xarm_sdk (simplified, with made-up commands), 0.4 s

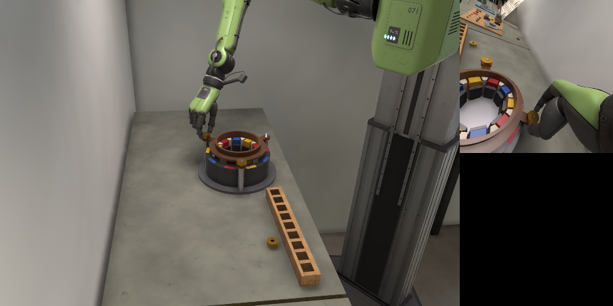R 404 -421 114, 0 1 -100, 98 19 0, 16, tips 15 26 124, 15 69 126, 6 45 71, -10 42 63. Base. Camera 1169 472 725, -60 -62 -50, -72 69 2
arm.set_servo_cartesian([403.7, -420.8, 114.4, -179.9, -0.8, 100.7])
arm.set_gripper_position(142)
arm.move_thumb(14.8, 26.1, 124.2)
arm.move_index(15.4, 69.3, 125.9)
arm.move_middle(6.4, 44.9, 70.6)
arm.move_ring(-10.3, 41.9, 62.5)
base.move(0.0, 0.0, 0.0)

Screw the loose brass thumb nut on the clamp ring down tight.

arm.set_servo_cartesian([403.8, -420.8, 113.9, -179.9, -0.8, 100.7])
arm.set_gripper_position(75)
arm.move_thumb(-3.9, 32.2, 124.2)
arm.move_index(32.7, 62.7, 126.1)
arm.move_middle(6.4, 44.8, 70.7)
arm.move_ring(-10.3, 41.9, 62.6)
base.move(0.1, 0.0, 0.0)
